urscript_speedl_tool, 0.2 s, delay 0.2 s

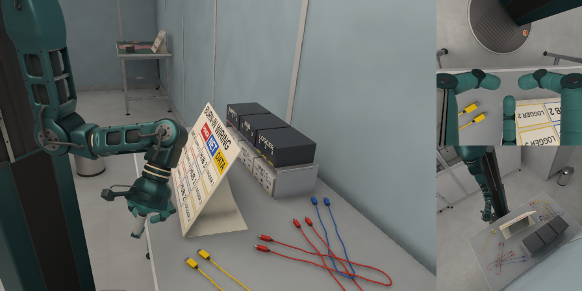R -167 489 580, -26 94 23, 15 -20 97, 28, tips 0 -22 136, 19 11 137, -19 11 137. Base. Camera 596, 1 42 91, 100 -3 0

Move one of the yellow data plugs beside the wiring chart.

speedl(in_tool([-0.207, -0.047, -0.058, 0.00, 0.36, 0.26]), a=5)
rq_move(206)
set_thumb([0.000, 0.000, 0.000])
set_index([0.000, 0.000, 0.000])
set_middle([0.000, 0.000, 0.000])
set_base([0.000, 0.000, 0.00])
